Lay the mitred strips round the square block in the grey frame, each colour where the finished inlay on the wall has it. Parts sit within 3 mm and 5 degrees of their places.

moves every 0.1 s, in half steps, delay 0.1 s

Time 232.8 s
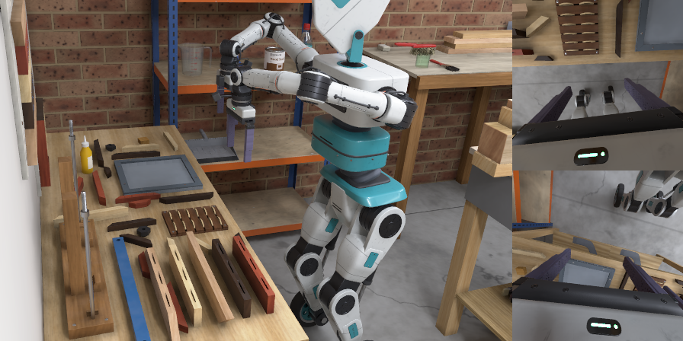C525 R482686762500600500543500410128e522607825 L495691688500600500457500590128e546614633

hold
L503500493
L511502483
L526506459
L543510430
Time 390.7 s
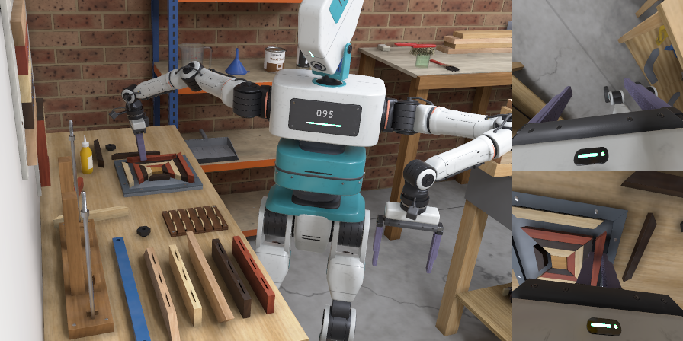C525 R400733762512599504467500594018e454638728 L607711559500600500401500517128e672624590

R498516508
R499508503
hold
hold
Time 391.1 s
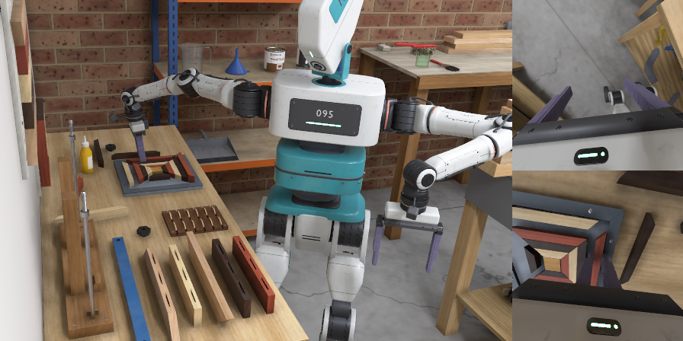C525 R399736764512599504466500594029e452643726 L607711559500600500401500517128e672624590

hold
hold
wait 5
R500486500
R502472499
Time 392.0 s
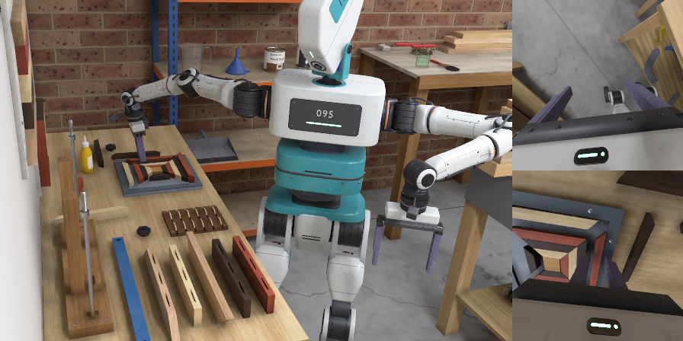C525 R399736765512599505466500594033e452643726 L607711559500600500401500517128e672624590

R505454490
R507440474
R516436447498502501500
R524442423
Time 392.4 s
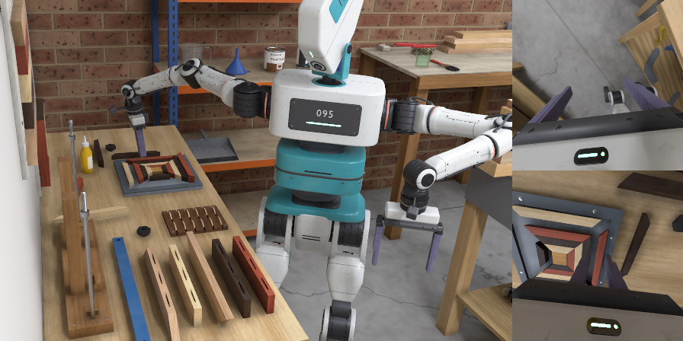C525 R400725761512599505466499594033e458627730 L607711559500600500401500517128e672624590

R529442405498500501500e538398499
R533442393497498502500e523380473
R538456385497500502500e503376446
R541480383e485394426
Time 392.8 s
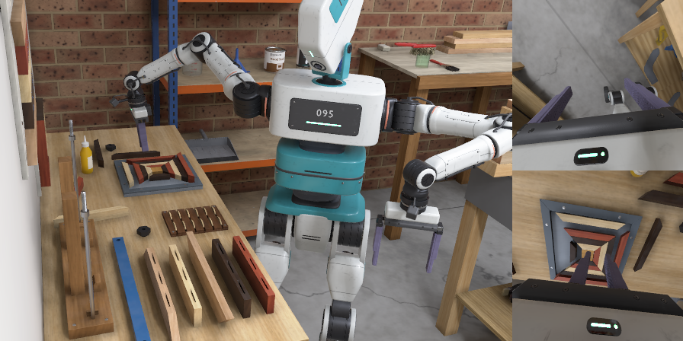C525 R407712739510599505466499594033e462601724 L607711559500600500401500517128e672624590

R541496383498500501500e475412414
R542502385497500502500e473426408
R543502386e482444421
R543502386
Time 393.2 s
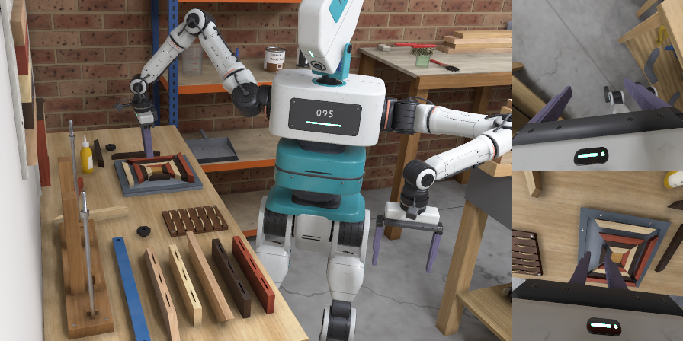C525 R415711717509600504466499594033e458587709 L607711559500600500401500517128e672624590

R543502386497500502500
R545500385
R546500387497500502500
R547500389
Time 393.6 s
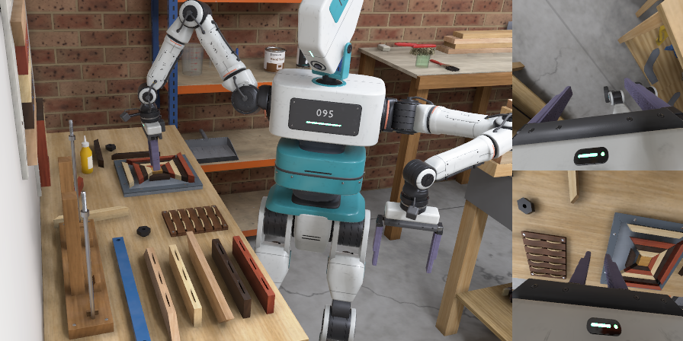C525 R425711692507600504466499594033e457578694 L607711559500600500401500517128e672624590

R547500389e497484444
R547500389497500502500e498492463
R550500389e497494466
R550500389497502502500e494496454
